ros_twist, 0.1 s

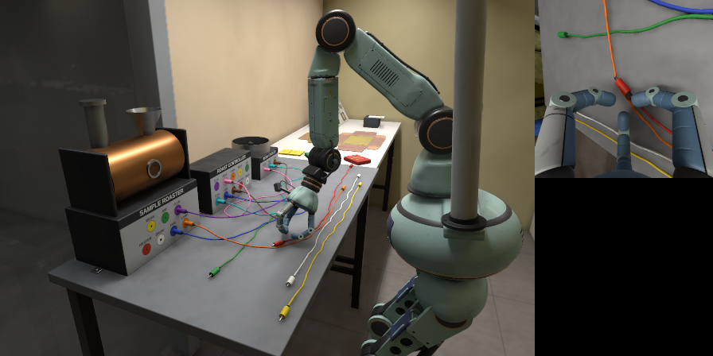R 342 189 31, 27 53 -80, -37 -72 -59, 25, tips 0 -21 133, 17 10 133, -18 10 133. Base. Camera 4 1033 534, 40 -85 -34, -91 -42 -1

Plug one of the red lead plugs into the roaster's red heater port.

twist: {linear: {x: 0.009, y: 0.030, z: -0.062}, angular: {x: 0.00, y: 0.00, z: 0.00}}
gripper: {position: 0.026}
thumb: {thumb_x: 0.000, thumb_y: 0.000, thumb_z: 0.000}
index: {index_x: 0.000, index_y: 0.000, index_z: 0.000}
middle: {middle_x: 0.000, middle_y: 0.000, middle_z: 0.000}
cmd_vel: {linear: {x: 0.000, y: 0.000}, angular: {z: 0.00}}
